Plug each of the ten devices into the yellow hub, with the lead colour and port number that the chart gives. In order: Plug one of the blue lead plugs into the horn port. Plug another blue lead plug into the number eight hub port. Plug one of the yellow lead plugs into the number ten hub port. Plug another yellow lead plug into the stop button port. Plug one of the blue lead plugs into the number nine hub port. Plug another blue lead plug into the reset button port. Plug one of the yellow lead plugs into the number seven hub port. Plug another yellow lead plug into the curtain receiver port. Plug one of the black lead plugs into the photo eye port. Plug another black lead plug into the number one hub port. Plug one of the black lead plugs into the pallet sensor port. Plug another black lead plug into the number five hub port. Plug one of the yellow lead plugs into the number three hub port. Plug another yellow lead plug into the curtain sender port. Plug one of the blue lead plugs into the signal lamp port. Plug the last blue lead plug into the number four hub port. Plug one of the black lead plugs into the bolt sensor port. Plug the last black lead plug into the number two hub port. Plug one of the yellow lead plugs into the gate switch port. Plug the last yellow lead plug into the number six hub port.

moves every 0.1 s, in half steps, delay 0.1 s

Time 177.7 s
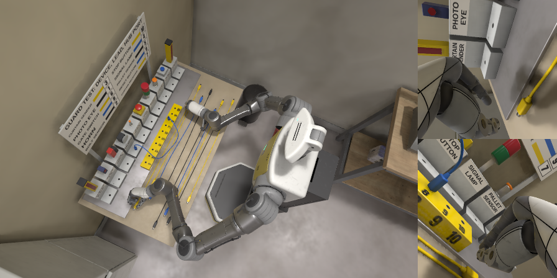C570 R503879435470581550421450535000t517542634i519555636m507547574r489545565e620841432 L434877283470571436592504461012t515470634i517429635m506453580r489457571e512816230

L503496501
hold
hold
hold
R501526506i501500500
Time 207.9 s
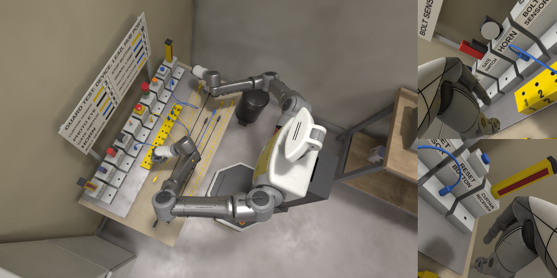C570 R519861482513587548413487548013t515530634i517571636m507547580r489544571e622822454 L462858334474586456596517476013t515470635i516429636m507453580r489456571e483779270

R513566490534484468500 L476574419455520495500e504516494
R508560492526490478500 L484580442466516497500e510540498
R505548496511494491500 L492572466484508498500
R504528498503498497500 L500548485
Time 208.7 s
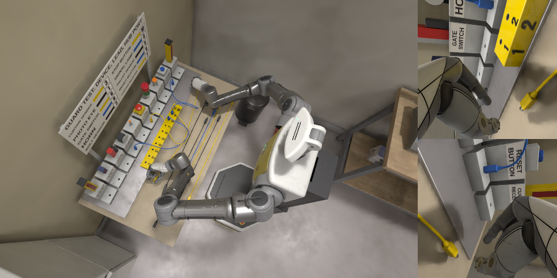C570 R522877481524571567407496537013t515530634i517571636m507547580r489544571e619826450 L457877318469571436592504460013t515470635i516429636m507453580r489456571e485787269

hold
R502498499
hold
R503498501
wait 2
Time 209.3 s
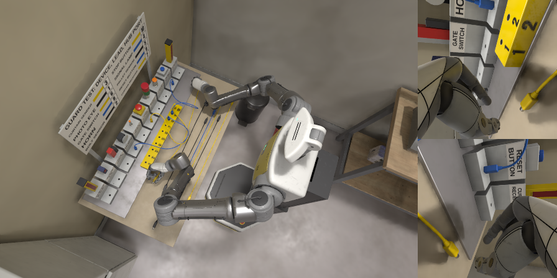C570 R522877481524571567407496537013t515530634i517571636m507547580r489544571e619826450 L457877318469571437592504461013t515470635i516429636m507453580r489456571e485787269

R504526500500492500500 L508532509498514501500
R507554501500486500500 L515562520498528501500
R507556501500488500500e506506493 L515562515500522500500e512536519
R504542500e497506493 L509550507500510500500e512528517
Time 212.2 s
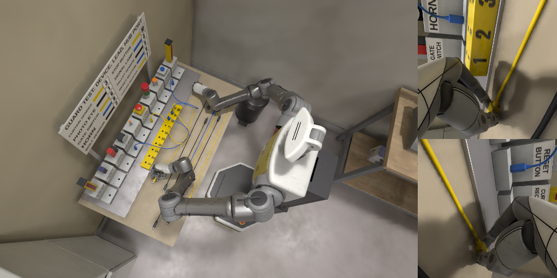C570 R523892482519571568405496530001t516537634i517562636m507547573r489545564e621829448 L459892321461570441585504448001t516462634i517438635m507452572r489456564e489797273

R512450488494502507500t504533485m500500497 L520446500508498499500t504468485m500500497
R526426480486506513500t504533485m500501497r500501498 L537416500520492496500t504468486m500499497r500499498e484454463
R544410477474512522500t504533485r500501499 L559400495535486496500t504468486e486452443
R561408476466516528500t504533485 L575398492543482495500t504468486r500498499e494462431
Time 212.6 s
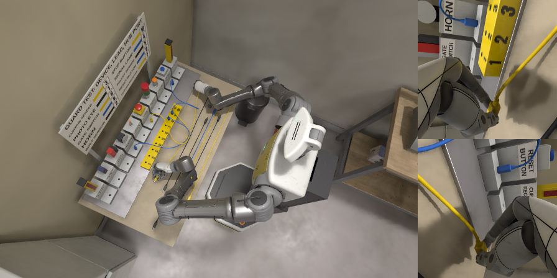C570 R525883480516575564406493533001t516537634i517562636m507548569r489546561e626827450 L463882322463575446587507450001t516462634i518438635m507452569r489455561e487791268

R573414473464518528500t504533485 L585404490545482494500t504468485e503478431
R575416477464518528500t504533485 L583412506545480494500t504468485e507494451
R570416481464518528500t504533485 L572422537545480494500t504468485e504506485
R535420500462518529500t504533485 L551436569545480494500t503468486e501516517
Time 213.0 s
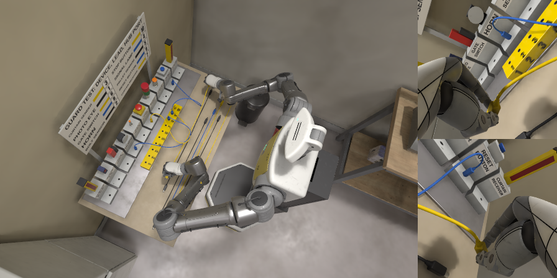C570 R541863473502593538414482549001t516537634i517562636m507549568r489546560e652817454 L482860324473593473593518468001t516462634i518438635m507451568r489453560e487786254

R482432529462518529500t504533485 L528450597547482493500t503468486e501526539
R438450548462518529500t504533485 L508466612547482493500t503468486e502532551
R417468555464518528500t504533485 L494478613547482493500t503468485e506536556
R411480555465518530500t504533485 L488486614548482495500t503468485e510540554
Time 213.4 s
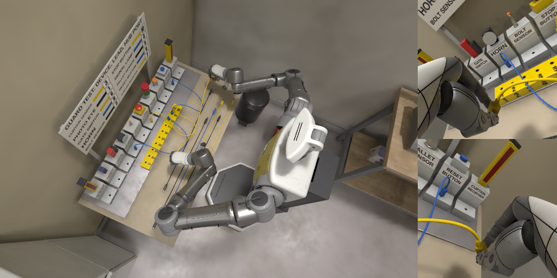C570 R537852477487598515424481563001t516537634i517562636m507549568r489546560e651814456 L488851343479598500597521486001t516462634i518438635m507451568r489453560e487790261

R412486553466518532500t504533485 L482490612548482495500t503468485e513540555
R412492553466518532500t504533485 L481492613548482495500t503468486e517544556
R412498553466518532500t504533485 L481498613550482496500t503468486e522546558
R410508554466518532500t504533485 L476504612550482496500t503468486e526548556
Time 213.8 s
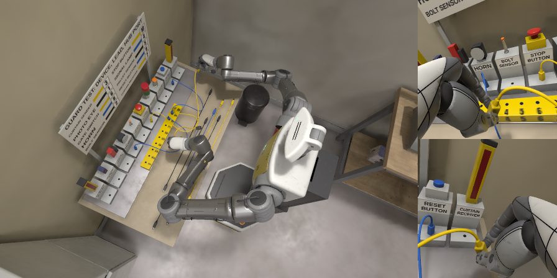C570 R516849489466594491438484576001t516537634i517562636m507549568r489546560e637819456 L484849370482594530598517506001t516462634i518438635m507451568r489453560e490799273

R412518553465518530500t504533485 L472512612550482496500t503468485e530550561
R421540545467518529500t504533485 L464532598546484496500t503468485e538554553
R434566535471516528500t504533485 L457558577544486496500t503468485e560580538
R454580520480512519500t504533485 L460578550534490498500t503468486e577598522
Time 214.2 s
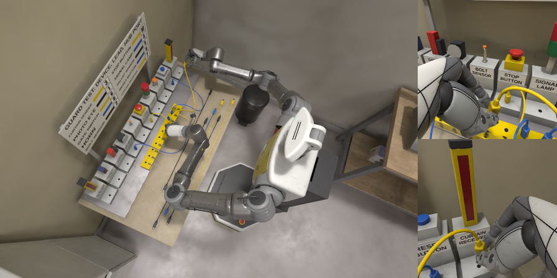C570 R495855501442577472451496587001t516537634i517562636m507549568r489546560e615824452 L476854398480578560597506525001t516462634i518438635m507451568r489453560e500814287

R473580507493508509500t504533485 L472588521t503468486e567580515
R486566502t504533485 L484578504505498502500t503468486e553558512
R496552500t504533485 L493560499t503468485e541542511
R500532500t504533485 L498538496t503468485
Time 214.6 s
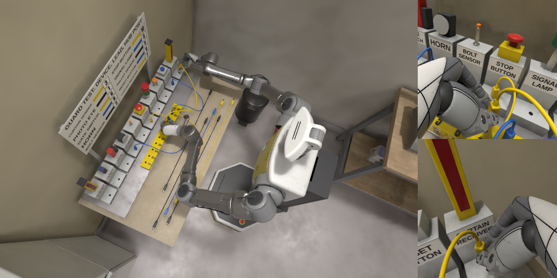C570 R489871503436571469455498589001t516537634i517562636m507549568r489546560e606827447 L470871403478571567596502529001t516462634i518438635m507451568r489453560e512827290

R503514497t504533485 L500516496t503468485
R502502495t504533485 L502504495t503468486
Rt504533485 Lt503468486i506532483
Rt504533485 Lt503468486
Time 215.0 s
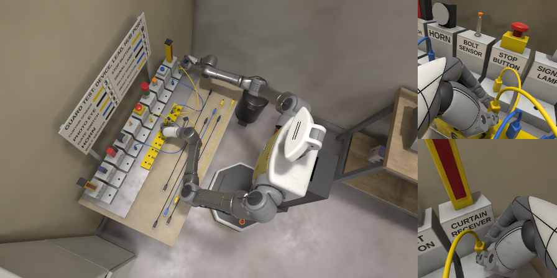C570 R489874503436571470455498589001t516537634i517562636m507549568r489546560e606827447 L470874403478571567596502529001t516462634i518438635m507451568r489453560e513828290

Rt504533485 Lt503468485
Rt504533485 Lt503468486
R503500497t504533485 L501502497t503468486
R503504497t504533485 L501506497t503468486
R503508497t504533485 L501510497t503468486
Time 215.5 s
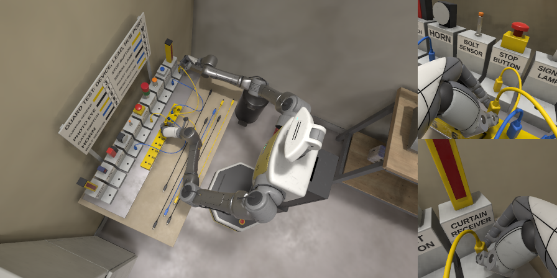C570 R489875503436571470455498590001t516537634i517562636m507549568r489546560e606827446 L470875403478571567596502529001t516462634i518438635m507451568r489453560e513829290

R501510497t504533485 L501514497t503468486
R501512497t504533485 L501516497t503468486
R501510497t504533485 L501512497t503468486
R503506497t504533485 L501508497t503468486
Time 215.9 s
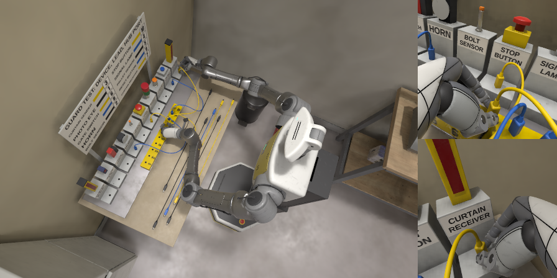C570 R489877503436571470455498589001t516537634i517562636m507549568r489546560e605827446 L470878403478571567596502529001t516462634i518438635m507451568r489453560e514830291

Rt504533485 L501504497t503468486
Rt504533485 Lt503468486
Rt504533485 Lt503468486
Rt504533485 Lt503468486
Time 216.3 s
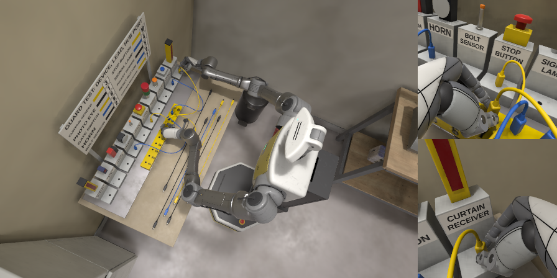C570 R489878503436571470455498590001t516537634i517562636m507549568r489546560e604827446 L470879403478570567596502529001t516462634i518438635m507451568r489453560e515830291

R501504497t504533485 L501506497t503468486
R501512497t504533485 L501514497t503468486
R501518497t504533485 L501518497t503468486e518512506
R501524497t504533485 L499524498t503468486e523518508
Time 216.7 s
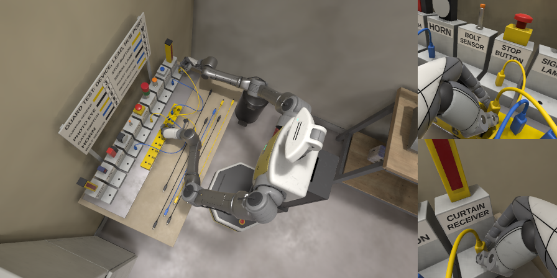C570 R489878503436571470455497589001t516537634i517562636m507549568r489546560e604827446 L470879403478570568596503529001t516462634i518438635m507451568r489453560e515830291

R499524498t504533485 L500524500t503468486e518514507
Rt503533485 Lt503468486
Rt503533485 Lt504468486
Rt503533485 Lt504468486
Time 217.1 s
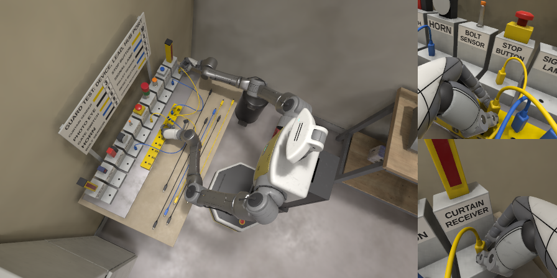C570 R489880503436570470455497589001t516538634i517562636m507549568r489546560e602827446 L470881403477570568596503529001t517462634i518438635m507451568r489453560e518832291

R501516497499500498500t503533485 Lt504468486
R501508497t503533485 L500508500t504468486
R501496497t503533485 L500496500t504468486
R501490497t503533485 L499492498t504468486
Rt503533485 L501492497t504468486i506532484
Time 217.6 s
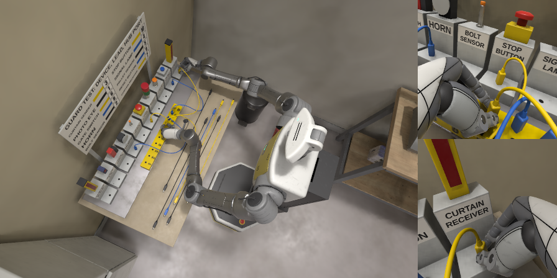C570 R489880503436571470455498590001t516538634i517562636m507549568r489546560e603827446 L470880403478571567596502529001t516462634i518438635m507451568r489453560e518832291

Rt503533485 Lt504468485
Rt503533485 Lt504468485
Rt503531487i507468484 Lt503469487i506530485
R503494497t501516495i503484494 L501496497t502485495i503515494
R503496497t500500499i501500500 Lt500501500i500501500
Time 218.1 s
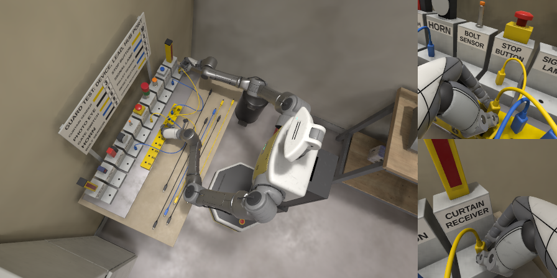C570 R489879503436571470455498589002t516537634i517562636m507549568r489546560e604828446 L470880403478571567596502529002t516463634i517438635m507451568r489453560e518832291

Rt500499500i500501500 L503498497i500499500
hold
Ri499500500 Lt500500499i500500499
Rt500500499i500501500 Lt500501500i500500499
R506490498t499496499i499505499m500500501r500499501 L503490492t499505500i499496500m500500501r500501501
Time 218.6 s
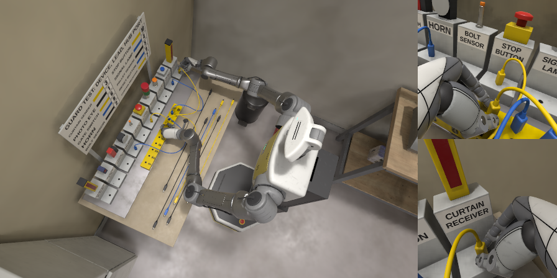C570 R489879504436571470455498589005t516535634i517564636m507549568r489546560e604827446 L470880403478571567596502529005t516464634i517435636m507451568r489453560e518832291

R511478500t499492500i499510499m500498504r500498505 L506472484t499508500i499491500m500501505r500502505
R519458505t498490500i499511499m500499504r500497507 L509448475t498510500i499488500m500501504r500503507e482490473
R528440510i500509500m500499508r500498507 L512428462m499501508r500503507e473484462
R531426511509496492500i500504500r500499506 L513412460487504501500i500496500m499500505r500501506e463472468
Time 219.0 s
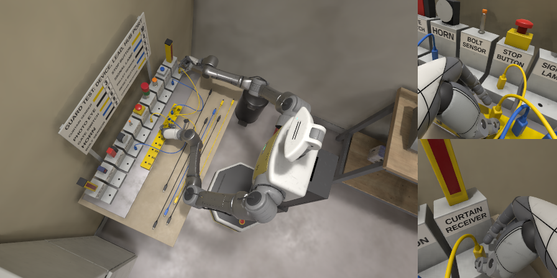C570 R491875504436571470456498590016t515528634i516573635m507547571r489544565e607827447 L471874400478571567596502529016t515472634i516427635m507452571r489455565e516832287

R530420509524490479500m499500506r500500504 L511404460468510501500m499500506e451454486
R528418503531484471500 L509412450457512501500m500500502e445444489
R532424497534484468500m500500502 L506436428452512501500m500500502r500500501e449446476
R542438480534484468500m500500502 L505458411452514499500m500500502e456450464
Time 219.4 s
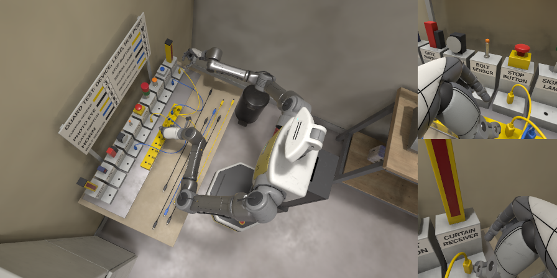C570 R499858507450584480448490585021t514524634i516577635m506547578r489543571e617819456 L474855388481584551597509521022t514476634i516422635m507453578r489456570e504821279

R553456460534484468500 L504474403452514499500e463454459
R561474448534484468500 L503486401451512501500m500500502e468456459
R561488444534484468500 L503494401451512501500e472460460
R559498440533484466500 L502498402452514501500e475458461
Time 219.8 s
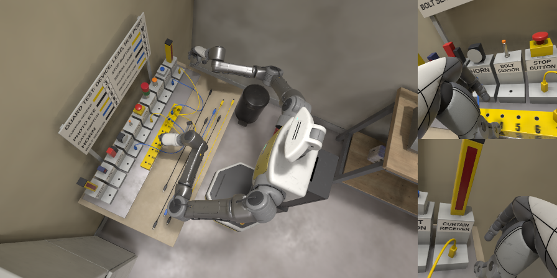C570 R509850501470595497438483577022t514524634i516577635m507547580r489543571e626815459 L474851370483595525598515509022t514476634i516422635m507453579r489456571e499814271

R557504439532484467500 L500504402452512499500e479462461
R557510439532484467500 L499508400450512500500e482464464
R556514437533484466500 L501510402451512501500e485466465
R556522437534484468500 L502516402452512501500e489470463
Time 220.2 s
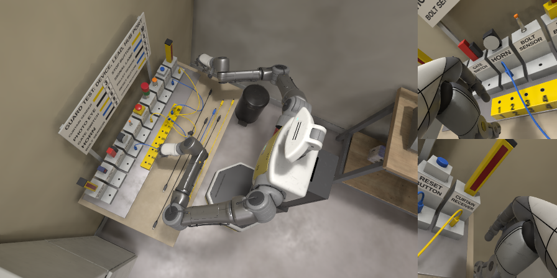C570 R522851490492598519426482565022t514524634i516577635m507547580r489543571e634813461 L474852348483598492598517494022t514476634i516422635m507453580r489456571e494806262

R555532440534484468500 L502522402452512499500e492474466
R550544444533486466500 L500532404450512500500e496480471
R543554449533486466500 L501544410452512501500e500488478
R536566456533484466500 L501560421452512501500e502500490
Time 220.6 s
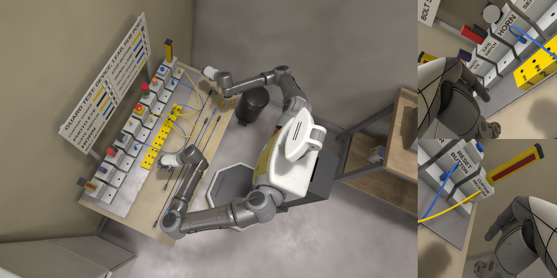C570 R534857479511589544416485552022t514524634i516577635m507547580r489543571e637814460 L474856326480590461597513479022t514476634i516422635m507453580r489456571e493801254

R527576467533484466500 L501574432452512501500e505514507
R517572478527490476500 L502576454463510500500e508522514
R510562487514494487500 L502570475482506499500e510526513
R506540493 L503548488e509520507
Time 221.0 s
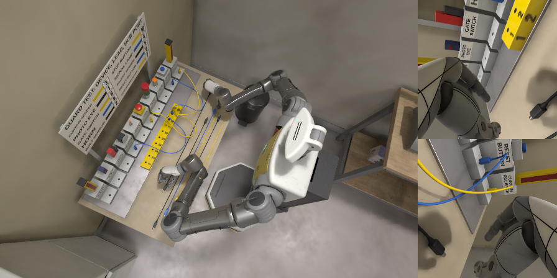C570 R541872472524572565409494540022t514524634i516577635m507547580r489543571e635820455 L474871311474573436595505468022t514476634i516422635m507453580r489456571e494803254

L504520494500500500500e503508503
Le502502504
R501498497
Rt500499500i500501500
